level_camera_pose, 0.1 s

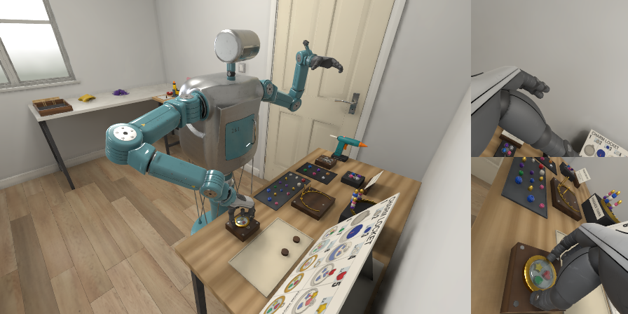R 28 595 587, 1 100 0, 95 0 31, 34, tips 11 13 124, 15 78 125, 6 45 63. L 419 139 1077, -26 24 -94, -96 2 27, 96, tips 15 12 123, 21 -106 124, 4 -106 125. Base. Camera 636, 0 49 87, 100 0 0
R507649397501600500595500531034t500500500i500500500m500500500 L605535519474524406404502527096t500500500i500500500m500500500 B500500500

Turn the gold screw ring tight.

R506650397500600500599500515020t511519498i500484498
